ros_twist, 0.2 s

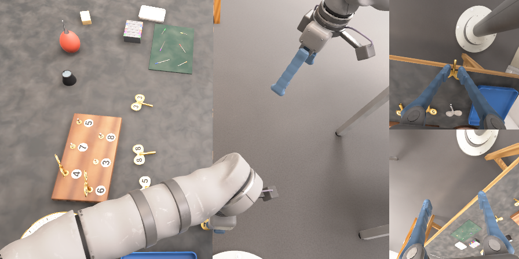R 563 -162 190, 0 0 -100, -41 91 0, 124. L 348 122 22, -4 -7 -100, -90 43 0, 19. Camera 275 297 702, 39 -29 -87, -40 -91 13

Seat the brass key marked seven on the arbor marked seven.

right_twist: {linear: {x: 0.000, y: 0.000, z: 0.000}, angular: {x: 0.00, y: 0.00, z: 0.00}}
right_gripper: {position: 0.124}
left_twist: {linear: {x: -0.005, y: -0.015, z: 0.007}, angular: {x: -0.58, y: 0.28, z: 0.00}}
left_gripper: {position: 0.020}
